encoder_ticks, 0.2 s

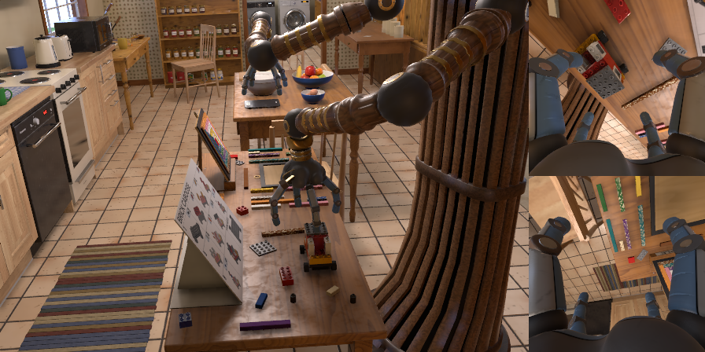R joints 29 66 79 95 -66 -102 -130, 259 -852 1074, 0 0 -100, 98 18 0, 195, tips 0 -110 179, 109 0 179, 0 109 179, -109 0 179. L joints 25 75 -115 107 70 -74 -103, 517 11 896, -6 5 -100, 98 -19 -7, 162, tips 0 93 179, 88 0 179, 0 -89 179, -89 0 179. Torso joints 483. Base. Camera 1150 1199 1598, -36 -85 -39, -91 41 -4
2377,2801,2945,3134,1292,885,574,195,0,-110,179,109,0,179,0,109,179,-109,0,179,2332,2897,741,3261,2849,1202,875,162,0,93,179,88,0,179,0,-89,179,-89,0,179,483,0,0,2048

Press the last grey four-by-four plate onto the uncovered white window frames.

2377,2801,2945,3135,1292,884,573,195,0,-110,179,109,0,179,0,109,179,-109,0,179,2302,2885,765,3212,2872,1177,932,146,0,86,179,76,0,179,0,-77,179,-78,0,179,483,0,0,2048
